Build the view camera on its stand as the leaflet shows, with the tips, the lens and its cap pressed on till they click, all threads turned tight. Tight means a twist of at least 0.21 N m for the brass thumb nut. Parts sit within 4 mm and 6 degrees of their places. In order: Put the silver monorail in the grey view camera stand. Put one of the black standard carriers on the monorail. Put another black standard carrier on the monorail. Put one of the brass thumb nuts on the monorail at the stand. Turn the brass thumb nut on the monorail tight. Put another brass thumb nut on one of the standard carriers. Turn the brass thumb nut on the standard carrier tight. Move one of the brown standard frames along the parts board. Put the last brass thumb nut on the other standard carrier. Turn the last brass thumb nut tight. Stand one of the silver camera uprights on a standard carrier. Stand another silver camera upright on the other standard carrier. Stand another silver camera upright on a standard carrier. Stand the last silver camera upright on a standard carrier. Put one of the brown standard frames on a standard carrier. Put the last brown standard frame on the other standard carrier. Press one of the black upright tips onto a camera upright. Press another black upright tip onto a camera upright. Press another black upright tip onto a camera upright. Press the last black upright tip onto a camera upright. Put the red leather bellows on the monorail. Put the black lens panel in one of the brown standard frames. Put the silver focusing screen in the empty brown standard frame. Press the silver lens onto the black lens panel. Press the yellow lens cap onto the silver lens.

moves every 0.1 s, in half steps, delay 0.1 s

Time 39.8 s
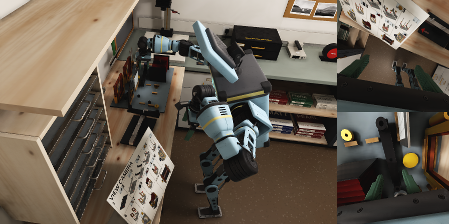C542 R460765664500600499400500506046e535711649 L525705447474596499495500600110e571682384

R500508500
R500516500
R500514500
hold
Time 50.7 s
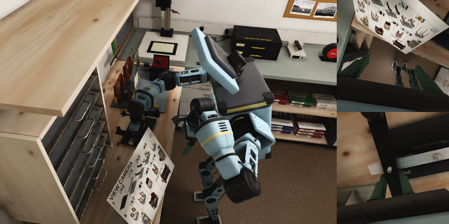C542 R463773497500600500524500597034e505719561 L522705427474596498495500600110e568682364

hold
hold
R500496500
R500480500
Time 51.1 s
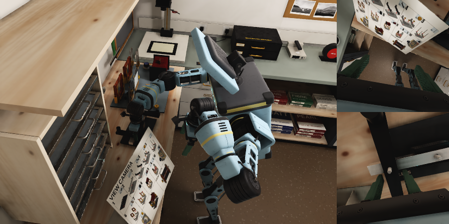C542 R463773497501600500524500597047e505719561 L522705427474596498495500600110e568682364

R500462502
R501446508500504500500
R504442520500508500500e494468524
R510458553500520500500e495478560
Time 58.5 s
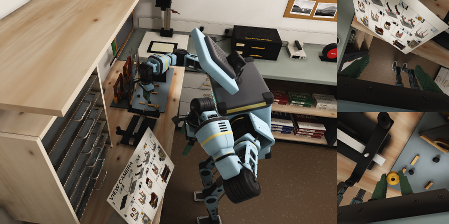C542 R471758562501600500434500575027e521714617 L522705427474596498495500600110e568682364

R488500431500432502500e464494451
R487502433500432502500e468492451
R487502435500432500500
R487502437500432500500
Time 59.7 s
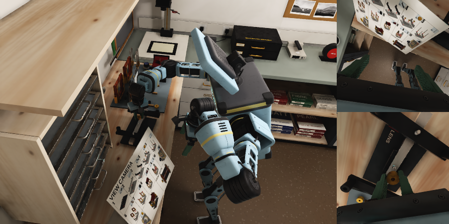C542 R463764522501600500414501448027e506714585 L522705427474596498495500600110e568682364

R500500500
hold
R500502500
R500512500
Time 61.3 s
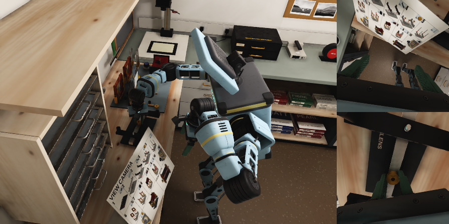C542 R462771522500600499400500496027e507719585 L522705427474596499495500600110e568682364

R502502504500608500500
R502502504500608500500
R502502502500608500500e502506502
R502502502500608500500
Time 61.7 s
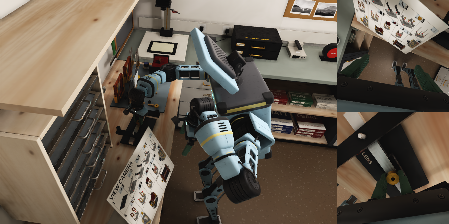C542 R462771522500600499428500569027e507720585 L522705427474596499495500600110e568682364

R502502502500608500500
R502500502500608500500
R504502502500608500500e502508500
R504502502500608500500
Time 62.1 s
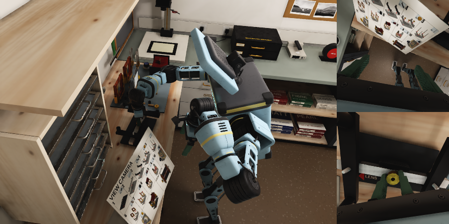C542 R462771522500600500490500600027e507722584 L522705427474596499495500600110e568682364

R502502502500608500500
R502502500500608500500
R502502500500608500500e502510496
R502502500500608500500
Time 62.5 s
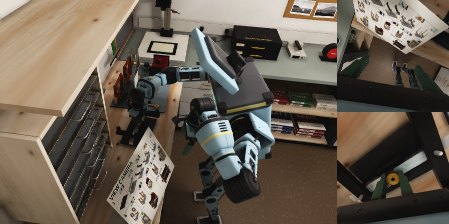C542 R462772522500600500565500576027e508725584 L522705427474596498495500600110e568682364

R502502500500608500500
R502502500500606500500e500512496
R502502500500606500500
R500502500500600500500
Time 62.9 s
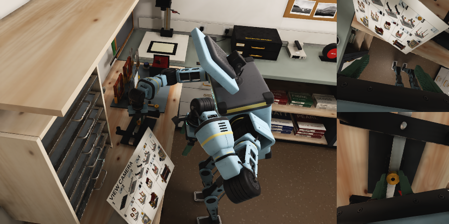C542 R463772523500600500600500506027e508727583 L522705427474596498495500600110e568682364

R500500500500562500500
hold
hold
hold
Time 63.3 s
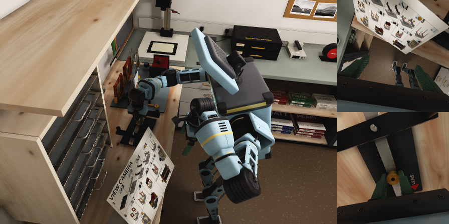C542 R463772523501600500595499469027e509729583 L522705427474596498495500600110e568682364

R500502500500500500511
hold
hold
hold
R500498500500474500500
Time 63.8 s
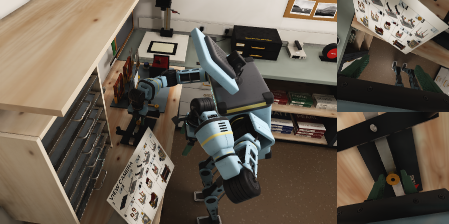C542 R463772523501600500595499469038e509729583 L522705427474596498495500600110e568682364

R500500500500430500500e496484502
R500500500500400500500
R500500500500390500500
R500500498500388500500
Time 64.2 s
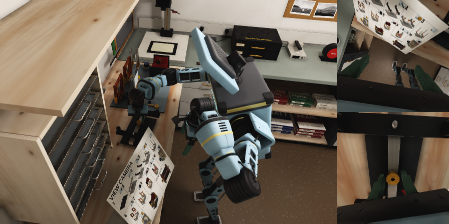C542 R463772522500600500597500523038e508726583 L522705427474596498495500600110e568682364

R500500500500388500500
R500500500500388500500e496484506
R500500500500388500500
R500498500500388500500
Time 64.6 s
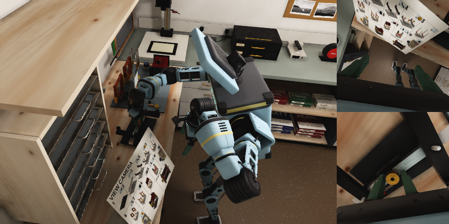C542 R463772522500600500547500588038e508724584 L522705427474596498495500600110e568682364

R500500500500388500500
R500500500500388500500e498486502
R500500500500388500500
R500500500500390500500
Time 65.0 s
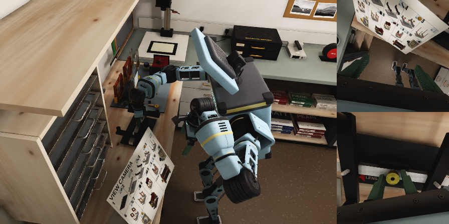C542 R462772522500600499465500594038e507721585 L522705427474596498495500600110e568682364

R502502500500388500500
R500500500500388500500e498486502
R500500500502388500500
R500498500502388500500
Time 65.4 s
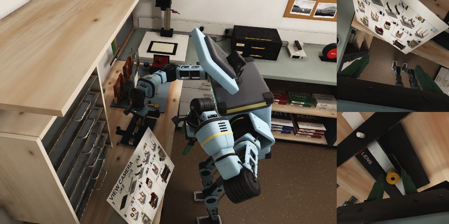C542 R463772522500600499411501545038e507720585 L522705427474596498495500600110e568682364

R500500500500388500500
R500500500500390500500
R500500502500390500500e498490502
R500500500500388500500
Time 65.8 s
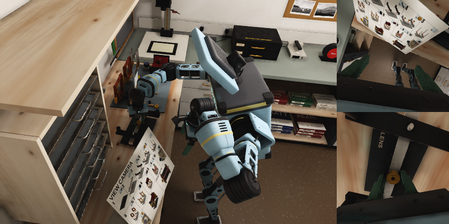C542 R463772522501600500411500454038e507718585 L522705427474596498495500600110e568682364

R500500500500388500500
R500500500500388500500
R500500500500388500500e498490500
R500500500500388500500
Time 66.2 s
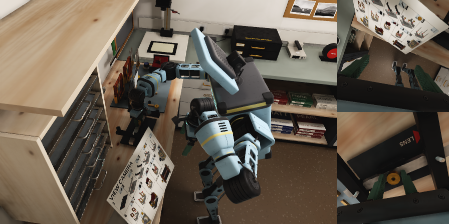C542 R463772522501600500465500406038e507717585 L522705427474596498495500600110e568682364

R498500500500388500500
R500500500500414498500
R500500500500458500500
hold
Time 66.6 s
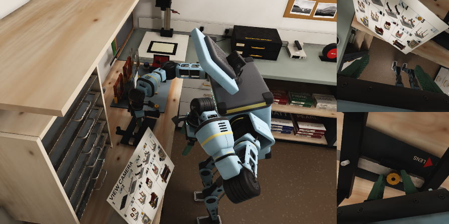C542 R463772522501600500541500409038e506716585 L522705427474596498495500600110e568682364

hold
R500500500500502500493
hold
hold
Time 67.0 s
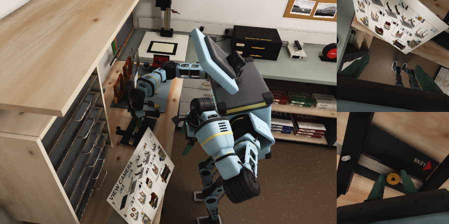C542 R462772522500600500545500411032e506716585 L522705427474596498495500600110e568682364

R500500500500500500493
hold
R500500502500500500493
hold
hold
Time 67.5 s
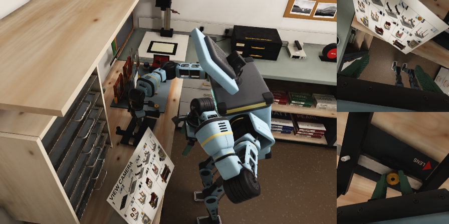C542 R463772522501600500545500411027e506716585 L522705427474596499495500600110e568682364

R500500502500508500500
R500500502500546500500e500496500
R500500502500588500500
R500500502500608500500
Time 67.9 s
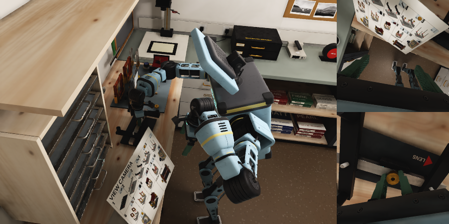C542 R463772522501600500513500401027e506716585 L522705427474596499495500600110e568682364

R500500502500614500500
R500500502500614500500e500502500
R500500502500612500500
R500500502500612500500
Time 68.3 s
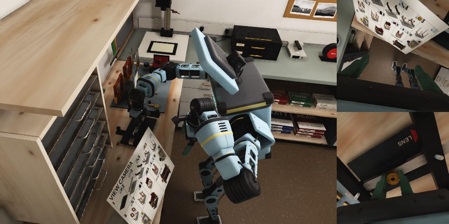C542 R463772522501600499434500425027e507717585 L522705427474596499495500600110e568682364

R500500502502614500500
R500500502502612500500e500504500
R500500502500612500500
R500500502500612500500
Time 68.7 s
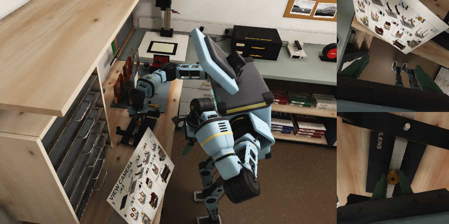C542 R462772522500600499401500489027e507718585 L522705427474596499495500600110e568682364

R502500502502614500500
R502500502500614500500e502504498
R502500502500612500500
R502500502502612500500
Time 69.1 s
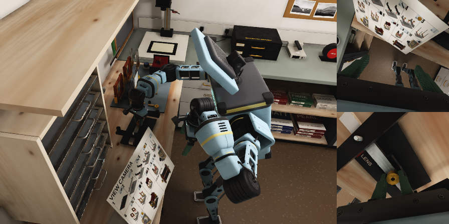C542 R462772522500600499426501567027e507720585 L522705427474596499495500600110e568682364

R502500502500612500500
R502500502500612500500e500506500
R502500502500612498500
R502500502500612500500
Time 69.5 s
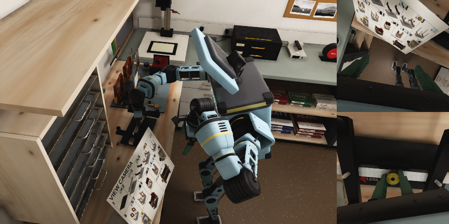C542 R462772522500600500512500599027e507723584 L522705427474596499495500600110e568682364

R502500502500612500500
R502500502500612498500e500508498
R502500502500612500500
R502500500500612500500
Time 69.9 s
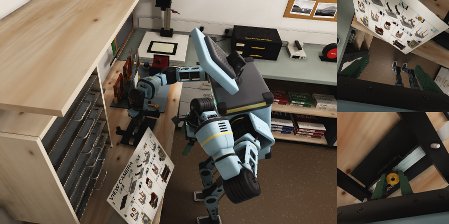C542 R462772522500600500582500557027e508725584 L522705427474596499495500600110e568682364

R502500500500612498500
R502500500500612500500e502512496
R502500500500604500500
R502500500500566500500
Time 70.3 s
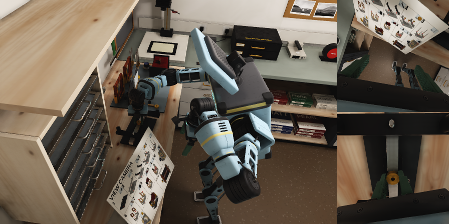C542 R463772522500600500599500487027e508728583 L522705427474596499495500600110e568682364

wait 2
R502500500500500500500
hold
R502500500500500500511
hold
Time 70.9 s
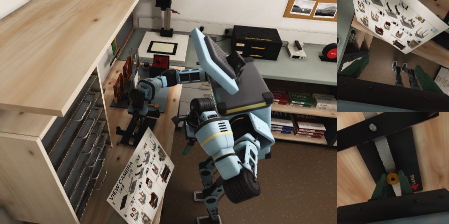C542 R463772522500600500595500468027e509729583 L522705427474596498495500600110e568682364

R500500500
hold
R500500500500492500500
R500500500500452500500
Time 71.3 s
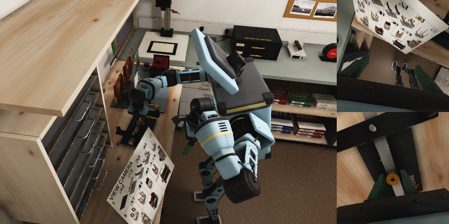C542 R463772522500600500595500468038e509729583 L522705427474596498495500600110e568682364

R500500500500410500500e498484504
R500500500500392500500
R498500500500390500500
R500502500500388498500
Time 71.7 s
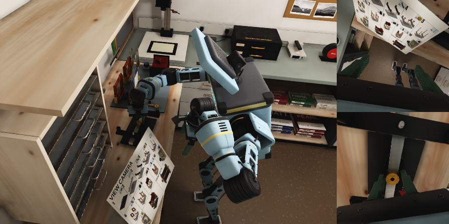C542 R463772522500600500594500534038e508726584 L522705427474596498495500600110e568682364

R500498500500388498500e496484504
R500500500500388500500
R500500500500388500500
R500500500500388500500
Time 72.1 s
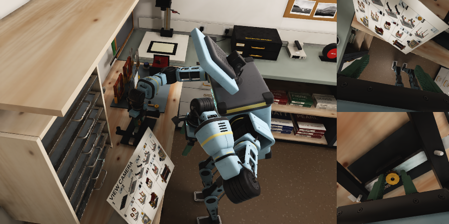C542 R463772522500600500537500593038e507724584 L522705427474596498495500600110e568682364

R500500500500390500500e498484504
R500500500500390500500
R500498502500388500500
R500500500500388498500
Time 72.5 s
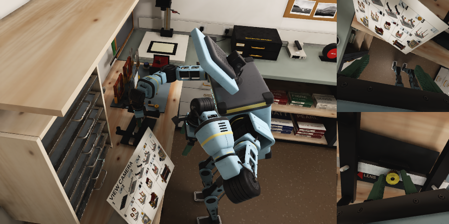C542 R463772522500600500456500590038e507721585 L522705427474596498495500600110e568682364

R500500500500388500500
R500500500500388500500e498486502
R500500500500388500500
R500500500500388500500
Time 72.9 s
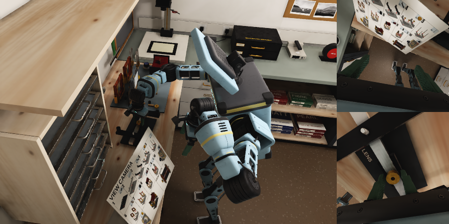C542 R463772522500600500404500526038e507719585 L522705427474596498495500600110e568682364

R500500500500388500500
R498498500500388500500
R500500500500388500500e498488500
R500500500500388500500
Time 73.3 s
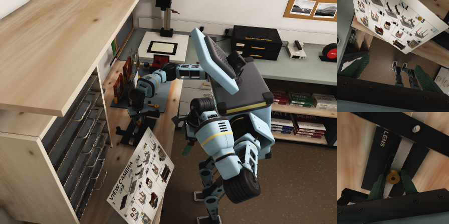C542 R462772522500600500416500445038e507718585 L522705427474596498495500600110e568682364

R500500500500388500500
R500502500500388500500
R500500500500388500500e498490500
R500500500500388500500
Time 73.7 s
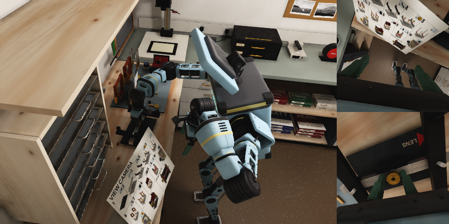C542 R463772522500600500486500401038e506716585 L522705427474596498495500600110e568682364

R500498500500396500500
R502500500500436500500
R500500500500476500500
hold
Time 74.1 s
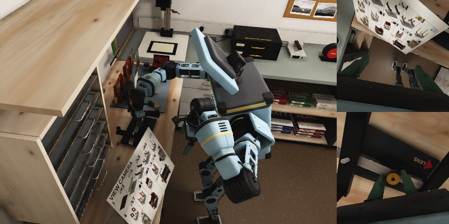C542 R463772522500600500545500410038e506716585 L522705427474596498495500600110e568682364

hold
R500500500500502500493
hold
hold
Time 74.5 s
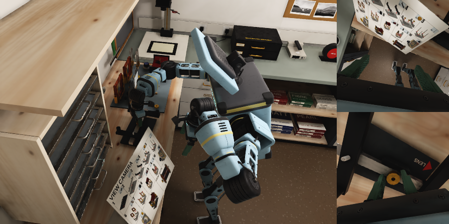C542 R462772522500600500545500411031e506716585 L522705427474596498495500600110e568682364

R500500500500500500493
hold
R500500502500500500493
hold
hold
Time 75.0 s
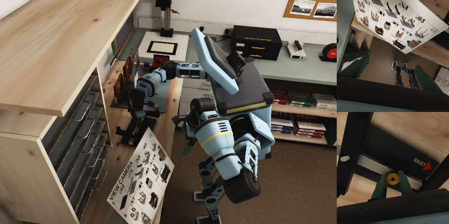C542 R463772522500600500545500411027e506716585 L522705427474596499495500600110e568682364

R500500502500508500504
R500500502500546500500
R500500502500590500500e500500500
R500500502500610500500
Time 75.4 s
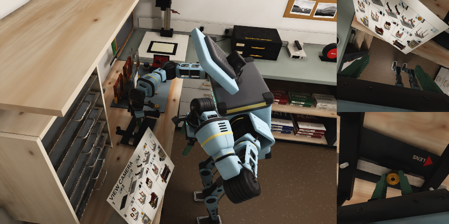C542 R463772522500600500512500401027e506716585 L522705427474596499495500600110e568682364

R500500502500612500500
R500500502500612500500
R500500502500612500500e500502500
R500500502500614500500
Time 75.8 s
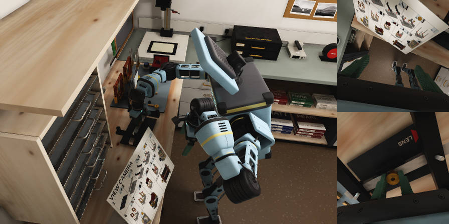C542 R463772522500600500435500424027e507717585 L522705427474596499495500600110e568682364

R500500502500614500500
R500500502500614500500
R500500502500614500500e500504500
R500500502500614500500
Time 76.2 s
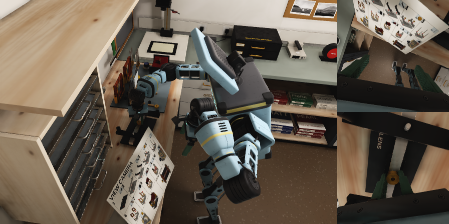C542 R462772522500600500400500499027e507719585 L522705427474596499495500600110e568682364

R502500502500614500500
R502500502500614500500
R502500502500614500500e502506500
R502500502500612500500
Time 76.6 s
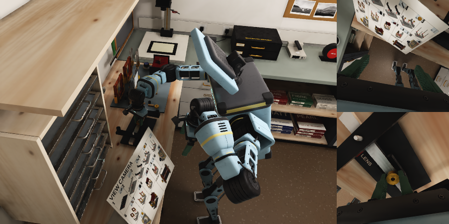C542 R462772522500600500433501575027e507721585 L522705427474596499495500600110e568682364

R502500502500612500500
R502500502500614500500e502508500
R502500502500614500500
R502500502500614500500
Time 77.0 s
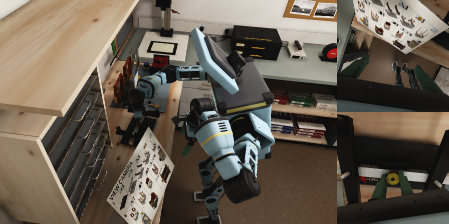C542 R462772522500600500511500599027e507723584 L522705427474596499495500600110e568682364

R502500502500614500500
R502500502500614500500e500508498
R502500502500614500500
R502500500500612500500
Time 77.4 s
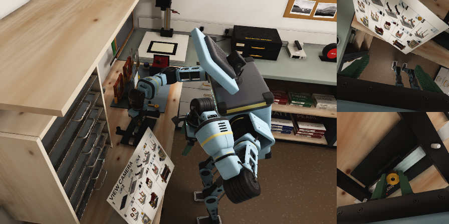C542 R462772522500600500582500557027e508725584 L522705427474596499495500600110e568682364

R502500500500614500500
R502500500500612500500e502510496
R502500500500604500500
R502500500500566500500
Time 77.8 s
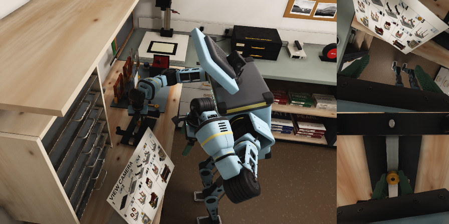C542 R463772522500600500598499478027e509728583 L522705427474596499495500600110e568682364

R502500500500524500500
hold
hold
R502500500500498500511
